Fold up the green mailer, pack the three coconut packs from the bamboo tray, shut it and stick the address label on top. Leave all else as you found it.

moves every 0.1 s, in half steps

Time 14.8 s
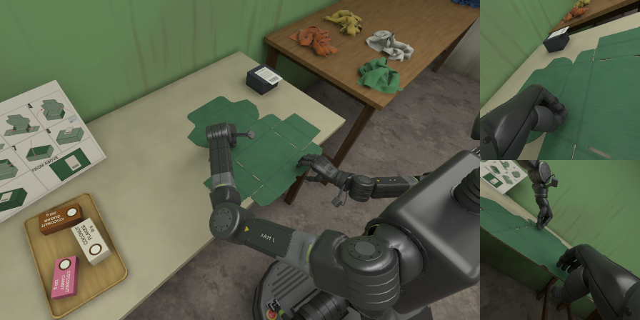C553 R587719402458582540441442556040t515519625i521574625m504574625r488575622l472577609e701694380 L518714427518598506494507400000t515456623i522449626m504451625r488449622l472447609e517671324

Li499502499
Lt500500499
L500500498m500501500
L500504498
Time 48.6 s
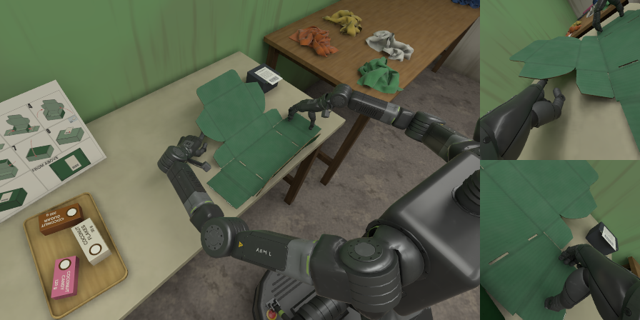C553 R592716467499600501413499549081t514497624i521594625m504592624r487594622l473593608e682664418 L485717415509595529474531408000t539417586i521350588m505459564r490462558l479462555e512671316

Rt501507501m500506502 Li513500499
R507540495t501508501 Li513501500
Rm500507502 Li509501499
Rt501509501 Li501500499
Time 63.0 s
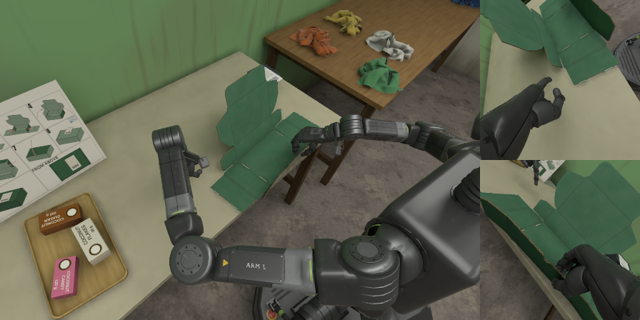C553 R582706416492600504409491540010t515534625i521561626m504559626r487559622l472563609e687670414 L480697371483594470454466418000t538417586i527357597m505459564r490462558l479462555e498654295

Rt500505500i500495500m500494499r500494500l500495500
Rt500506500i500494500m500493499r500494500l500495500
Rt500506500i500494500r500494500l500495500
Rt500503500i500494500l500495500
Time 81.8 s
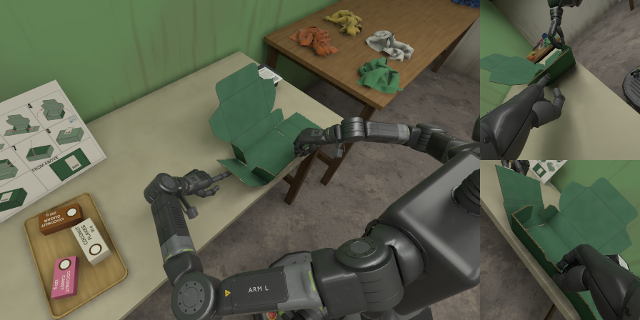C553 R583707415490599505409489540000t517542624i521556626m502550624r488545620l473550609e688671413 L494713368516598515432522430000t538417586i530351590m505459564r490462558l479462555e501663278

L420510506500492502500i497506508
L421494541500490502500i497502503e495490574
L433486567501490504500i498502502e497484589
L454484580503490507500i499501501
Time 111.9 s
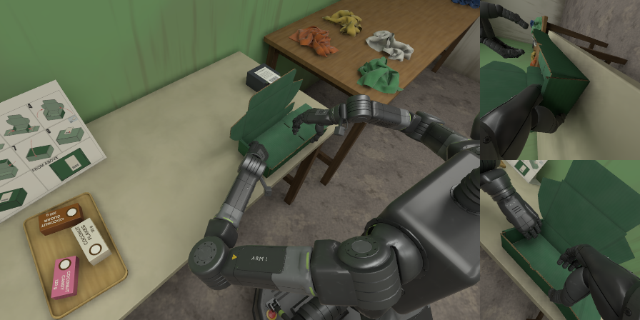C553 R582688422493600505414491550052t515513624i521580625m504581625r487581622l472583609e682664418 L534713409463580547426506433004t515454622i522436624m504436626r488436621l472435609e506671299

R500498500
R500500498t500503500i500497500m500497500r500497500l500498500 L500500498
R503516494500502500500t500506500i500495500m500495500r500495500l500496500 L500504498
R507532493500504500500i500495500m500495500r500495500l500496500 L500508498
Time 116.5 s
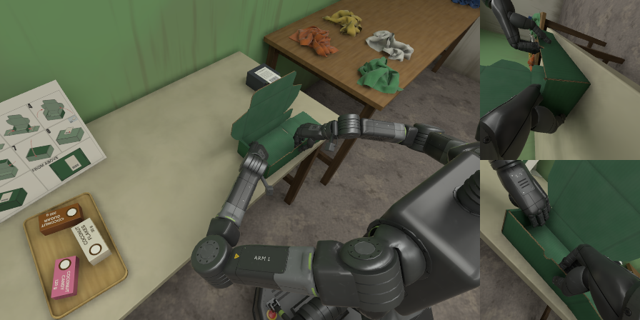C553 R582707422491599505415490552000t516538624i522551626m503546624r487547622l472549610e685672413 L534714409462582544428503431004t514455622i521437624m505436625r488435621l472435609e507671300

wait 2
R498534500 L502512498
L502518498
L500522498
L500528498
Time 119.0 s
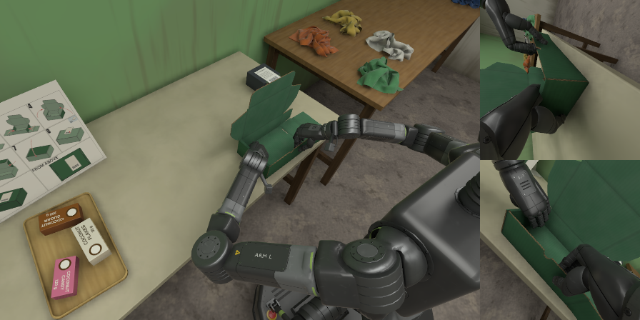C553 R582707422491599505415489552000t516538623i522551626m503546624r487547622l472549610e684672413 L534715409461582542425498433004t514456622i521438623m505438625r488437621l472435609e507669303

hold
Ll500501500
hold
R498536500 L497540493
L497530493503504505500
R500536498 L497522493504504503500
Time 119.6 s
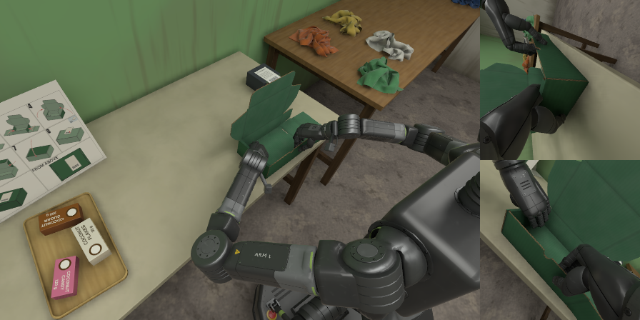C553 R582707422491599505415489552000t516538623i522551626m503546624r487547622l472549610e684672413 L534714409461582541425498434004t514456622i521437623m505437625r488437621l472436609e506669303

R501536496 L499512496504504501500
L499504496500504498500
L498500498497504493500
L496498499492502487500
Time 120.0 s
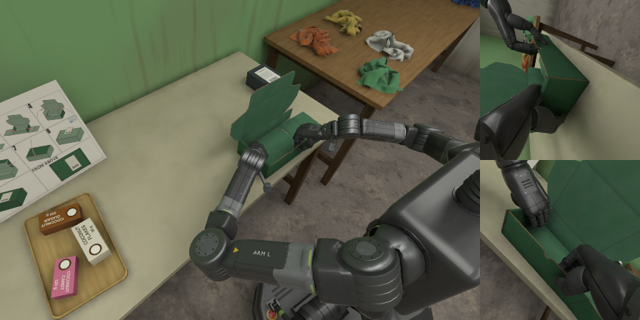C553 R582707422491599505415489552000t516538623i522551626m503547624r487547622l472549610e685672413 L534714409464585539424498435004t514455622i521436623m505437625r488437621l472436609e506668304

L496496499487502482500
R503536496 L498496502487502482500
Lt505468480i499515495m500512495l500499500
hold
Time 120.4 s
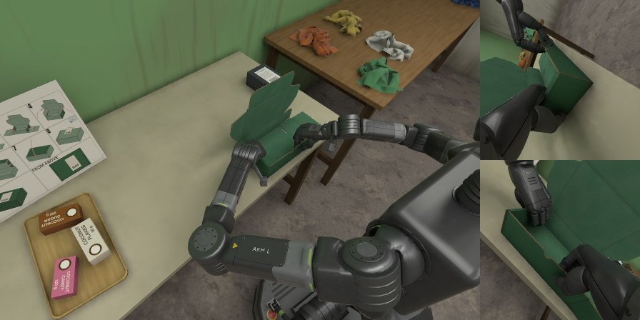C553 R582707422491599506415489552000t516538623i522551626m503547624r487547622l472549610e685672413 L533714409472591532424500435004t515454622i521436624m504436625r488437621l472436609e505665306

hold
hold
Lr500504499l500501500
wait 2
L500498500506498503500
L500498500511498508500
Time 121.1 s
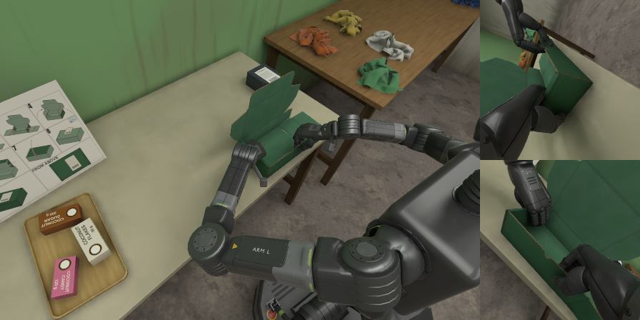C553 R582707422491599506415489552000t516538623i522551626m503547624r487547622l472549610e685672413 L533714409472590534424500435004t515454622i520436624m504436625r488436621l472436609e505666305

L500496500512498512500
L500496500514498512500
L500498502515498510500
L500500502515500510500
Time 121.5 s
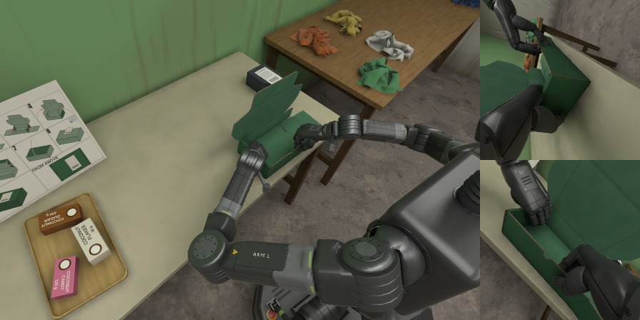C553 R582707422491599506415489552000t516538623i522551626m503547624r487547622l472549610e685672413 L534713408464583542424500435004t515454622i520436624m504436625r488436621l472436609e505668302

L500502502509500507500
L497504504
hold
hold
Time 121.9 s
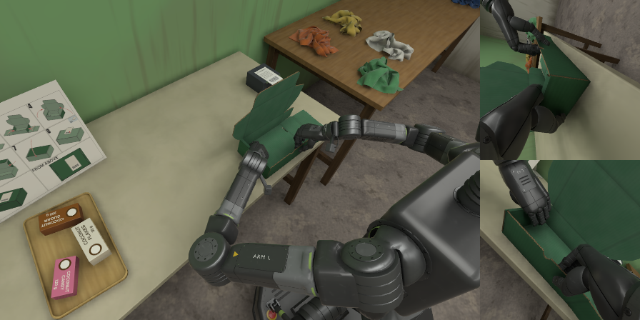C553 R582707422491599505415489552000t516538623i522551626m503547624r487547622l472549610e685672413 L534713408462581544425500434004t515454622i521436624m504436625r488436621l472436609e506669301

Lt504469480
hold
L497504504
L497510504
L497514504
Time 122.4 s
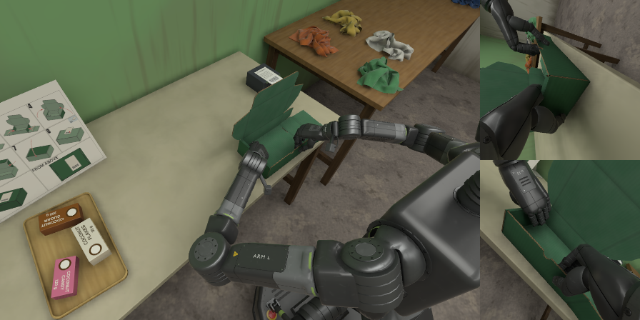C553 R582707422491599506415489552000t516538623i522551626m503547624r487547622l472549610e685672413 L534713409462581544425500434004t515455622i521437624m504437625r488436621l472436609e506669301

L498518502504500503500
L498520502503502505500
L498524502
L498528502503502505500
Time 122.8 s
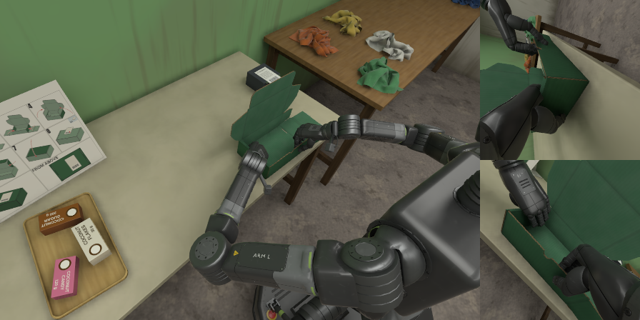C553 R582707422491599506415489552000t516539623i522551626m503547624r487547622l472549610e685672413 L534714409462582542425499434004t515455622i521437624m504437625r488437621l472436609e506669302

L498530500503502507500t506467479i500512495r500504499l500499500
L498534500
L498540500
L498544500505502509500
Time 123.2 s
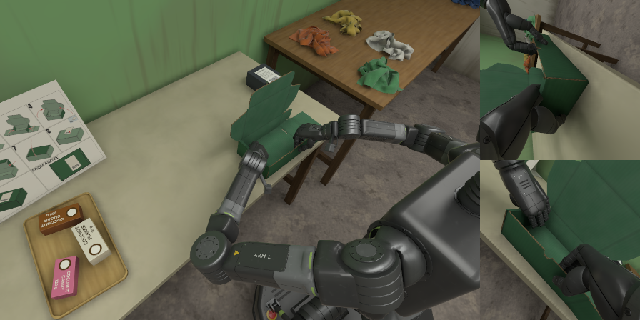C553 R582707422491599506415489552000t516539623i522552626m503547624r487547622l472549610e685672413 L534714409461582542425499434004t515456622i521438623m504438625r487438621l472435609e506669303

Lr500504499l500501500
hold
hold
L496546497503504509500
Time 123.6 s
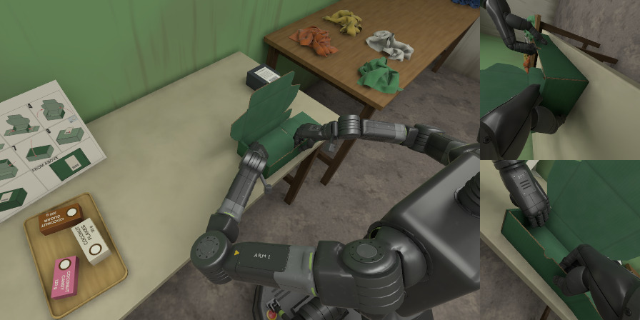C553 R582707422491599506415489552000t516539623i522552626m503547624r487547622l472549610e685672413 L534715409461582542425499434004t515456622i521438623m504438625r487438621l472436609e506669303

L498548498
L498550500502502510500
hold
L498552498
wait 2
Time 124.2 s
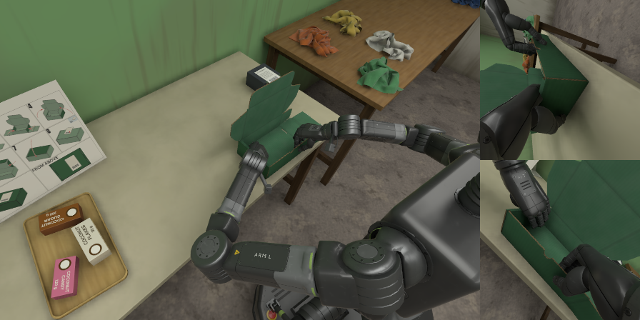C553 R582707422491599506415489552000t516539623i522552626m503547624r487547622l472549610e685672413 L534715409461582541425498434004t514456622i521438623m504438625r487438621l472436609e507669303

L496552497502502510500
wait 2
L498550498t505472485i499508498m500507497r501501500l500499500
L498548498t504478490i500504500m500505498
L498546500t503482492i500501500m500504498
L496544499t503485494i500500499m500503499
Lt503487495i500499500r499500500
L496542497t502488496i500498501m500502499
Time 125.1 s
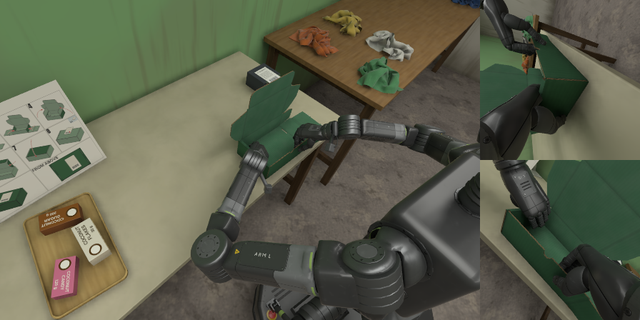C553 R582707422491599506415489552000t516539623i522552626m503547624r487547622l472549610e685672413 L534715409461582541425497434006t514458623i521437623m504438625r488438621l472435609e507669304

Lt502489496i500498501
L496544497t502490496
Li500499500m500502499r501500500
Lt502490497i500499500
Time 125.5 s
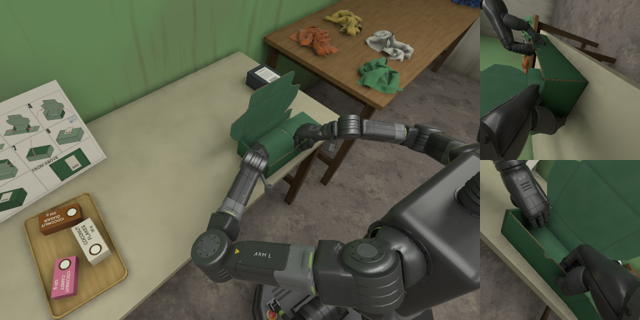C553 R582707422491599506415489552000t516539623i522552626m503547624r487547622l472549610e685672413 L534715409460582541425497434008t514459623i521435624m504438624r488438621l472435609e507669304

Lt502490497
L494544497
Lt502490497i500499500
hold
Lt502490497m500501500
hold
Li500498501
L493540495t501495499i500499501
L493532495t500500499i500500499m500500499
L493524495505502507500t500501500i500499500m500499500r500499500l500499500
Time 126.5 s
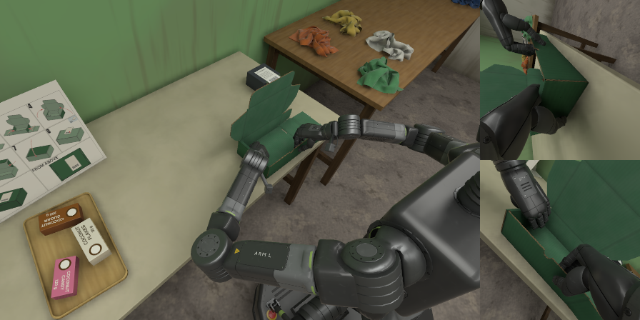C553 R582707422491599506415489552000t516539623i522552626m503547624r487547622l472549610e685672413 L534715409460582541425496434010t514461624i521435624m504438624r488438621l472435609e507669304

L493516495t500501500i500498500
L493508495505500505500i500500501
L493502495i500502500m500501500
R503534496 L492496497510500503500i500504500
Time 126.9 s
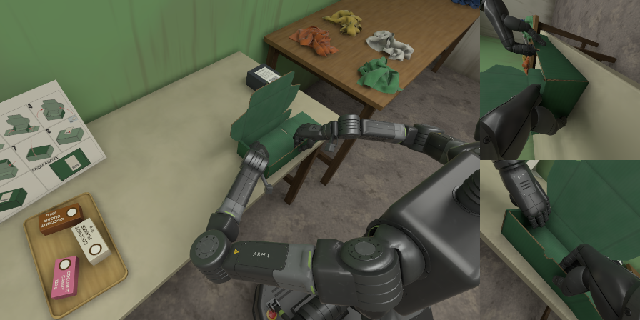C553 R582707422491599505415489552000t516539623i522552626m503547624r487547622l472549610e685672413 L534714409460581542425497434011t514462624i521435624m504437625r488437621l473434609e506669303

R505534495 L492492501518500503500i500504500
R505536493 L491492503516502500500i500504499m500502499
Li500504499m500503499
L492500501504500501500i500504499
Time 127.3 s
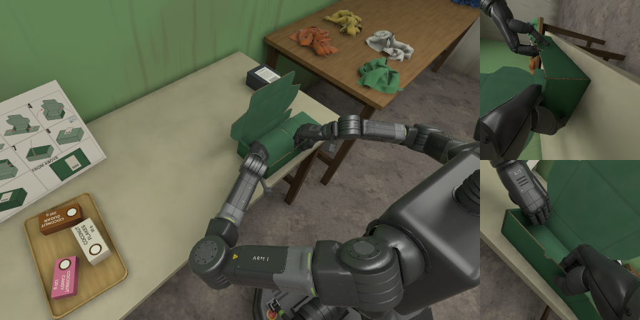C553 R582707422490599506415489552000t516539623i522552626m503547624r487547622l472549610e685672413 L534712409460577549424502435009t514462624i521437624m503438625r488437621l473434609e506670300

R505536495497500495500 Li500504499
Li500504499
Lm500503499
hold
L494500499t500502500i500501499m500500499r500497500l500497500
L498498502m500499500
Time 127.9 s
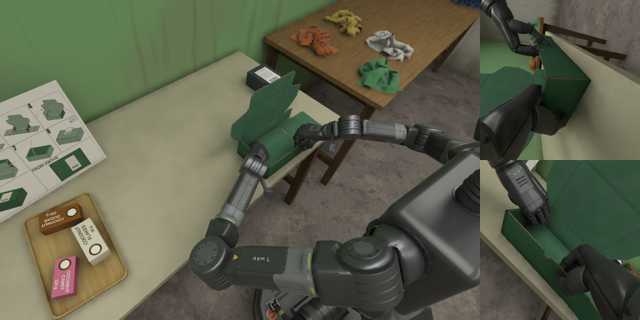C553 R582707422490599506415489552000t516539623i522552626m503547624r487547622l472549610e685672413 L534712409460577550424502435010t514462624i521438624m503438624r488435621l473433609e506670299

L498496502t500502500r500498500l500498500
Li499501499m501499500
Lm500499500
L498502502m500499500
Li500501500
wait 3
Li501500500
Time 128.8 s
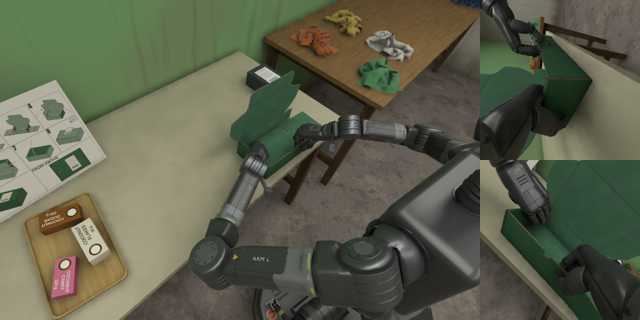C553 R582707422490599506415489552000t516539623i522552626m503548624r487547622l472549610e685672413 L534712410459577550424502435012t514464624i520438623m504436624r488434621l473432609e506670299

L495504503
hold
hold
hold
L493502509i499500500
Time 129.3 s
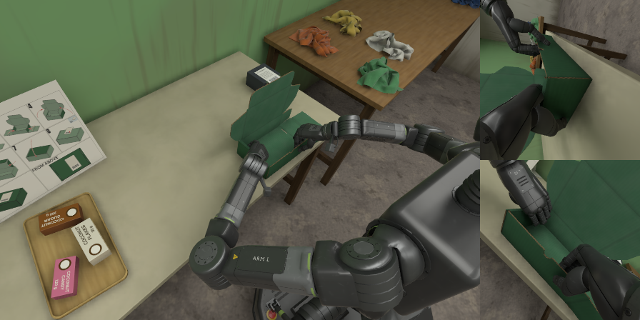C553 R582707422490599506415489552000t516539623i522552626m502548624r487547622l472549610e685672413 L533712410459577550424502435013t514464624i521437624m504436624r488434621l473432609e506670299

L485502518
L483500522
L485500520
R505534493 L487500516t500501500
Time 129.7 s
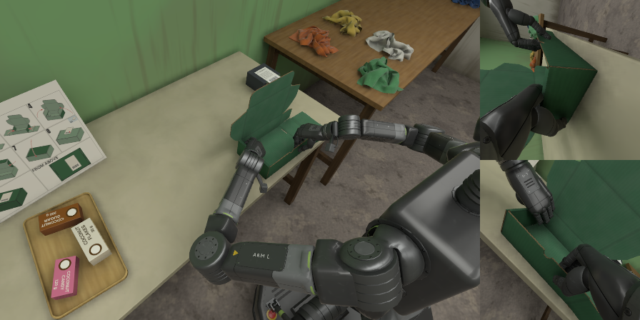C553 R582707422490599506415489552000t516539623i522552626m502548624r487547622l472549610e685672413 L530712414459577549424502434013t514464624i520437624m504436624r488434621l473432609e506669302

L490500513t501507500i501499501m500499500
R507534491 L493500509t501508500
L493502507i500499501m500499501
R507534491 L493502507i500499501m500499501
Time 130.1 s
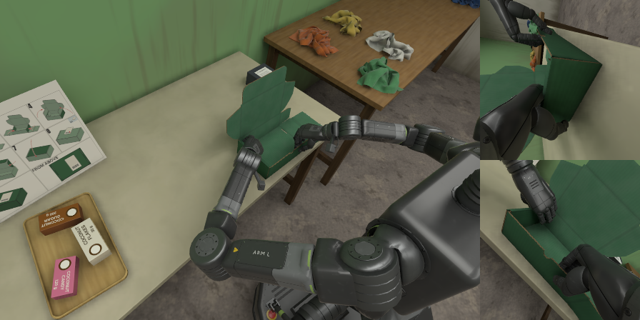C553 R582707422490599506415489552000t516539623i522552626m502548624r487547622l472549610e686672413 L529712416459577550424502435021t515471624i521436625m504435625r488434621l473432609e506669304

R507534491 L493500507
hold
hold
hold
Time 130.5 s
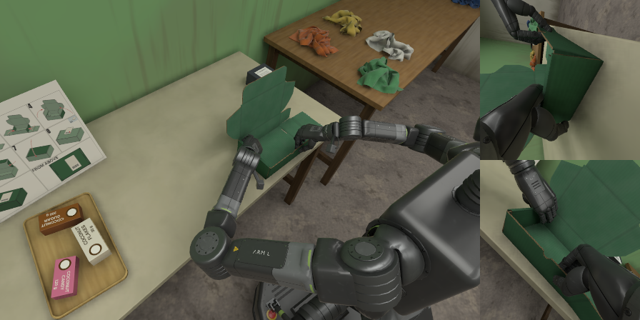C553 R583707421490599506415488552000t516539623i522552626m502548624r487547622l472549610e686672412 L528712416459577550424502435022t515472624i521435625m504435625r488434621l474432609e506668304

Rt504535481i497476488m502492495 L498502498t500498500i500503500m500503500r500502500l499503500
R503534496t503529486i497479490m502493496 L501504494t500496500i500505500m500505500r500505500l499505500
Rt502525489i498481492m502495497 L501504492i500505500m500505500
R502534498t502522491i498483493m502495498 L501504494t500497501i500506500m500505500r500505500l500505500
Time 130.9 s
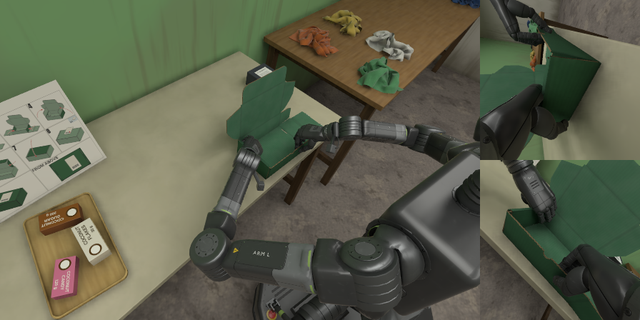C553 R582707421490599506415489552000t516539623i521552626m503548624r487547622l472549610e686672412 L528712415459577550424502435016t515469624i521438626m503438626r488438622l473436609e506669303

Rt502520492i499484493m502496498 L501504494t500497501i500500499m501500500r500505500l500505500
R500534498t501519493i498485494 L501506492t500496500i500500499r499500500l500505500
R501532496t499518493i494487494 L499504494t500494499r500498500l500505500
Ri495487495m500497499 Lt500494499l501500500
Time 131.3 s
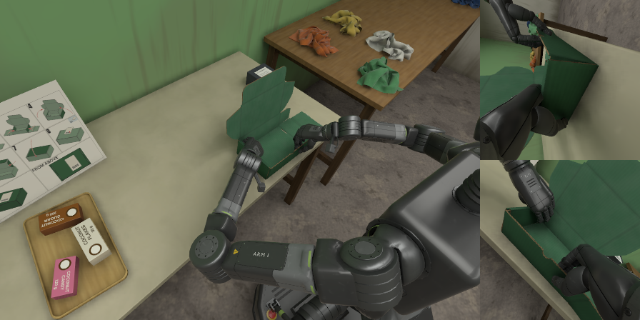C553 R582707422491599505415489552000t517538623i523552626m504548624r487547622l472549610e686672412 L529712414459577550424502435011t515464624i521438625m504438626r487439622l472440610e506669302

Rt500517494 Lt500496500l501500500
R502524498t500516494 Lt500497500
Lt500497500
Lt500498499i500502500m500502499r500501499l501502499
Lt501492497i500505499m500504499r500502499
Rt500516495i498488496m501497499 Lt502486494i499509497m500506497
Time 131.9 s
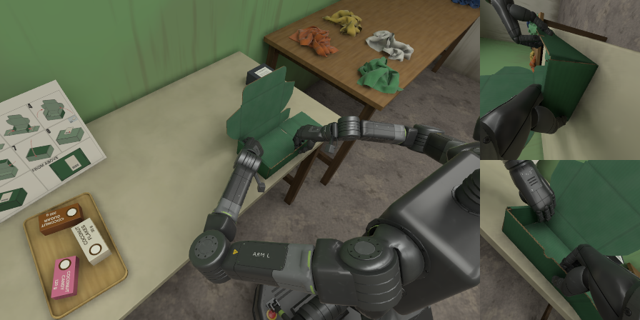C553 R582708422491599505415490552000t517538623i522551626m504548624r487547622l472549610e685673412 L529712414459577549424502435006t515459624i521439625m504439626r488438621l472439609e506669302

Lt502485494
L498506498
L498510498i500508497m500505498r500502499
L498514498
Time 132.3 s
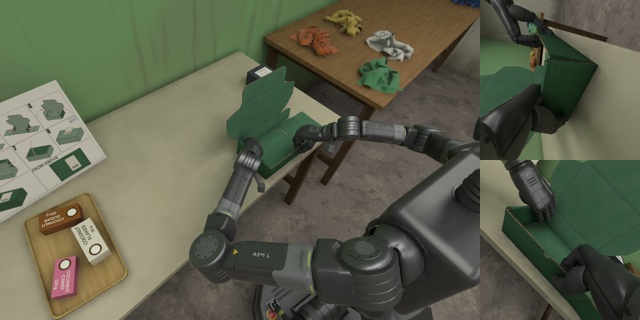C553 R582708422491599505415490552000t518537624i522551626m505547624r487547622l472549610e685673412 L529713414459577550424502435005t515459624i521439625m504439625r487439621l472439609e506669302

L498518498
L496520497
L496524497498500502500
L496528497
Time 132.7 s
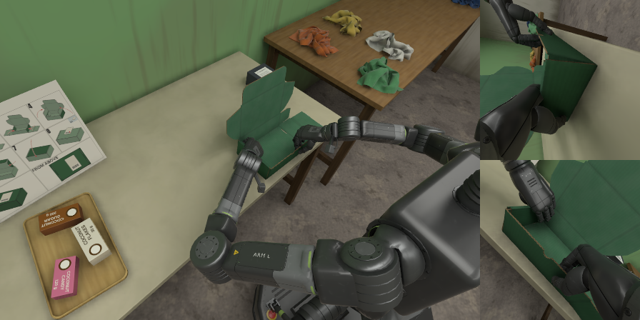C553 R582708421491599505415489552000t518537624i522551626m505547624r487547622l472549610e685673412 L529713414459577550425502434005t514459623i521440625m504439625r487439621l472440609e506669302

L496532497
L497536495
L495538495495500503500
hold
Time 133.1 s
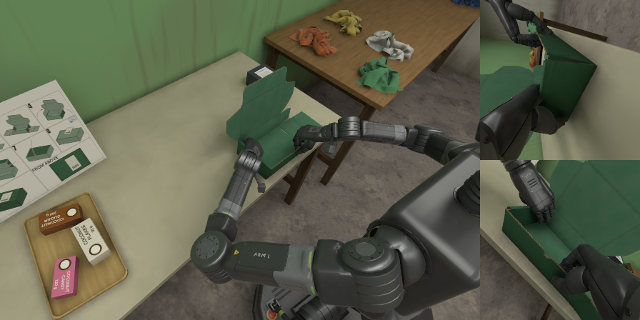C553 R582708421491599505415489552000t518537624i522551626m505548624r487547622l472549610e685673412 L529713414459577549425502434005t513459623i521440624m504440625r487439621l472440609e507669303

L495538495
hold
hold
hold
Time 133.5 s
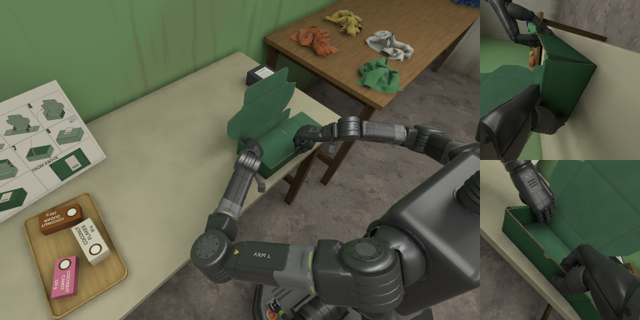C553 R582708421491599505415489552000t518537624i522551626m505548624r487547622l472549610e685673412 L529713414459577549425502434005t513459623i521440624m504440625r487439621l472440609e507669303

R491510491499502496500 L483520493497504504500
R479498481499506496500 L471504492497508504500
R461496466498512498500 L451502489500512502500
R446498458500516500500 L437502487502516500500
